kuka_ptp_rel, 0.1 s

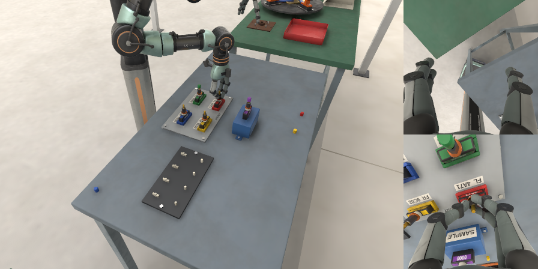R joints -38 7 126 6 -88 -34, 209 -257 886, -1 0 -100, 79 62 0, 2, tips 0 -9 145, 12 9 146, -12 10 146. L joints 19 4 93 4 -111 108, 509 258 994, 0 0 -100, 31 -95 0, 126, tips 0 75 145, 12 -74 147, -12 -74 147. Torso joints 885. Base. Camera -38 -1091 1512, 15 70 -70, 98 -21 0

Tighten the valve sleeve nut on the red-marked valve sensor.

R: PTP_REL {A1 0.13, A2 -0.07, A3 -0.02, A4 0.02, A5 -0.21, A6 12.04}
R: GRIP(0.0)
L: PTP_REL {A1 0.04, A2 -0.02, A3 -0.07, A4 -0.02, A5 0.02, A6 -0.01}
